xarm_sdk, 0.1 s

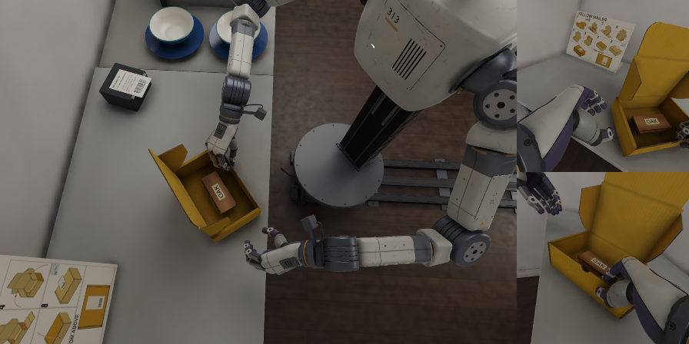R 540 -88 835, 5 40 -92, 95 27 17, 0, tips 18 44 122, 19 57 125, 5 53 125, -13 50 122, -25 52 109. L 598 151 914, 8 -71 -70, -99 -12 0, 40, tips 15 -20 125, 21 -74 125, 4 -75 126, -12 -75 122, -27 -77 109. Base. Camera 662 229 1728, -19 -26 -95, -83 55 1
right.set_servo_cartesian([539.5, -88.0, 835.4, 169.3, -21.3, 109.7])
right.set_gripper_position(0)
right.move_thumb(17.9, 44.5, 122.4)
right.move_index(19.4, 57.1, 125.5)
right.move_middle(4.9, 52.8, 124.7)
right.move_ring(-12.6, 50.2, 122.0)
right.move_little(-24.7, 51.6, 109.2)
left.set_servo_cartesian([598.1, 151.4, 914.3, 179.6, -45.3, -82.6])
left.set_gripper_position(353)
left.move_thumb(15.3, -19.7, 124.6)
left.move_index(21.3, -74.3, 125.3)
left.move_middle(3.6, -74.7, 125.8)
left.move_ring(-12.1, -74.5, 121.6)
left.move_little(-27.5, -77.1, 109.5)
base.move(0.0, 0.0, 0.0)

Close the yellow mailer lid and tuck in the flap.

right.set_servo_cartesian([538.0, -87.6, 825.6, 170.3, -21.6, 109.4])
right.move_thumb(19.2, 71.3, 107.5)
right.move_index(19.5, 37.3, 117.2)
right.move_middle(5.1, 44.6, 121.2)
right.move_ring(-12.6, 50.9, 122.0)
right.move_little(-26.4, 51.5, 109.3)
left.set_servo_cartesian([599.0, 151.1, 912.5, 179.5, -45.3, -82.5])
left.set_gripper_position(357)
left.move_thumb(15.3, -19.8, 124.6)
left.move_index(21.2, -73.9, 125.4)
left.move_middle(3.8, -75.2, 125.8)
left.move_little(-27.5, -77.3, 109.4)
base.move(0.0, 0.1, 0.0)
